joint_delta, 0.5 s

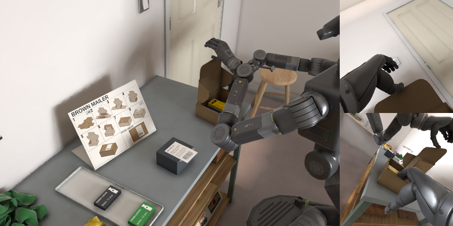R joints 67 30 -63 68 126 -67 -79, 532 -45 840, -5 48 -87, -10 87 49, 96, tips 15 -12 123, 21 106 124, 4 106 125, -12 107 121, -28 103 103. L joints 53 24 -43 118 -27 -62 57, 606 104 1092, 92 -1 -39, -39 1 -92, 47, tips 15 -17 124, 21 -79 125, 4 -79 126, -12 -80 122, -28 -82 109. Torso joints 226. Base. Camera -430 1224 1831, 62 -52 -59, -64 -77 0

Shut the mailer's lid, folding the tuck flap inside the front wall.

R503498494498492501506500t500500500i500497501m499497501l500502499 L468507482555472464502506t500507501i500500500m500500500r500500500l500500500 B500500500
